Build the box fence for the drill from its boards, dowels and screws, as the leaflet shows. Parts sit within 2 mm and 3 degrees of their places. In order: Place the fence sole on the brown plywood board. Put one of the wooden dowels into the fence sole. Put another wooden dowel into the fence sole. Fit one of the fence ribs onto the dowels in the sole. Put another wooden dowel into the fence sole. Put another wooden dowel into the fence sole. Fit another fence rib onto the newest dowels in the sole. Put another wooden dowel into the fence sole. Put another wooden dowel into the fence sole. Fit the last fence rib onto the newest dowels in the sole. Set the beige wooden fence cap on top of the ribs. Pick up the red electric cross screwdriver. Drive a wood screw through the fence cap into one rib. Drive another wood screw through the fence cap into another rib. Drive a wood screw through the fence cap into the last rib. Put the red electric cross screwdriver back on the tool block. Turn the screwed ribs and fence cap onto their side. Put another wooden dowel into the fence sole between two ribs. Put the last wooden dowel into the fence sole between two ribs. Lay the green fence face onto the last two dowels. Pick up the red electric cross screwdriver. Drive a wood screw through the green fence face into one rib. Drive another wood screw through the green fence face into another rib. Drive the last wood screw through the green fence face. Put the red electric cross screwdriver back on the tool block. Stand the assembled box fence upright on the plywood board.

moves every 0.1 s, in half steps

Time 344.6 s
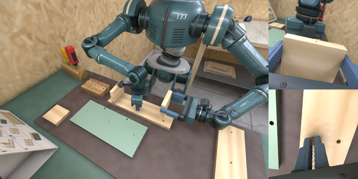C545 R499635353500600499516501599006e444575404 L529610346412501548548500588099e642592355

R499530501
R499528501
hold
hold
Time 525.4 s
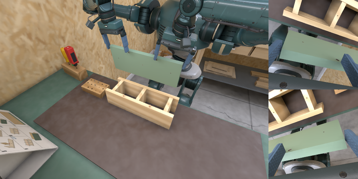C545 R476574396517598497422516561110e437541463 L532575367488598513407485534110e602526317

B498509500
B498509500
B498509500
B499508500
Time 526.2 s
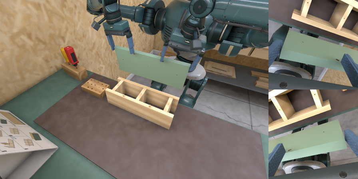C545 R482574393517598497422515561110e443541460 L539575363488598513407485534110e608526314

B499502500
hold
hold
hold
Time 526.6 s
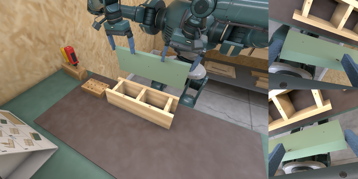C545 R483574393517598497422515561110e444540460 L539575363488598513407485534110e608526314

R517506490 L482504507
R517520490 L482518507
R518540489 L481538506
R517554488 L480552503
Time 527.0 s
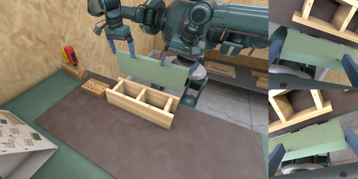C545 R483580392517599497422515561110e443542460 L539582363489599513407485534110e608528313

R513556480 L476554495
R507550470 L472544484504496511500
R499534454493504492500 L463528470502496511500
R491520441492504494500 L457516458502496511500
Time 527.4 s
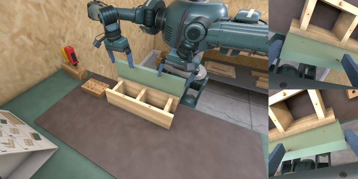C545 R480590386517599496423516561110e443547458 L536591357488599512408484535110e608534311

R484514431488504496500 L449510447498496513500
R482516427487502498500 L447512441495496514500
R484522428484502498500 L447520443494498515500
R486532432484502498500e502510471 L451532449494498515500e495516496
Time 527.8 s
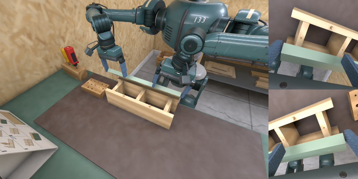C545 R473594374513599490422517560110e443549451 L529596344484599507408483535110e607537310

R490546440485502496500 L456544455494498515500
R494552448487502498500 L460550463495498514500
R502550461490502497500 L466548475498498513500
R509540472491502496500 L472540487499498512500
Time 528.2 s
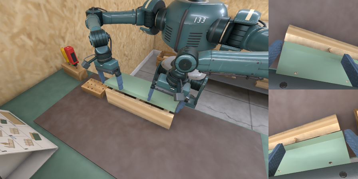C545 R468606366511598485422518560110e443553446 L524607336481598502409482536110e605542309

R514520481 L480522500
R517504488
L484496508
hold
hold
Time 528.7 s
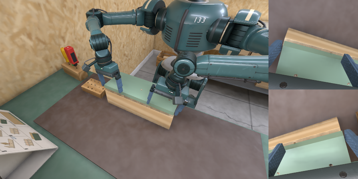C545 R468608365511598484422518560110e443554446 L524609335481598501409482536110e605543309

hold
R518494489
hold
R518494489 L485494506
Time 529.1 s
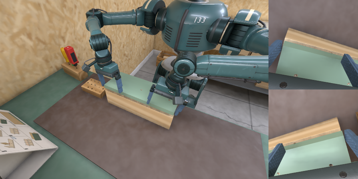C545 R468608365511598484422518560110e443554446 L524609335481598501408482536110e605543309

R520496487 L485496506
R520498487 L485498506
R520502490 L485502506
R520504490 L484504508
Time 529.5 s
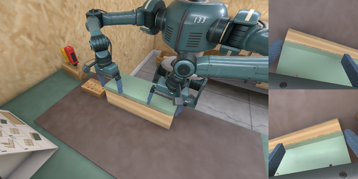C545 R468609364510598484422518560110e443554445 L524610335481598501409482536110e605544309

R520506490 L484506508
R520506490 L484506508
R520508490 L484508508
R520514490 L483512510
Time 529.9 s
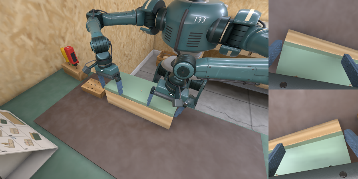C545 R468610364510598484422518560110e443555445 L524611334481598501409482536110e605544309

R522518491 L483516510
R522520491 L482518511
R523520490 L482520511
R523520490 L482516511
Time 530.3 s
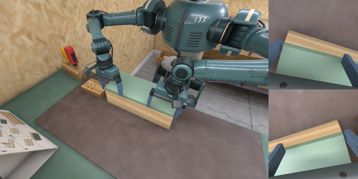C545 R468612364508598484422516560110e443556444 L524613334482598500408483536110e604545309

L482512511
R523514490494500488500
hold
hold
R523508490 L482504511
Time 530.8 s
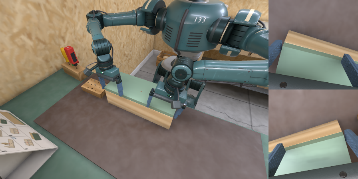C545 R468612364508598485422516560110e443556444 L524614335482598500408484536110e603546309

R522504491 L483500510
R519498492 L486496509
R514492495 L490490507
R506492502 L496490505
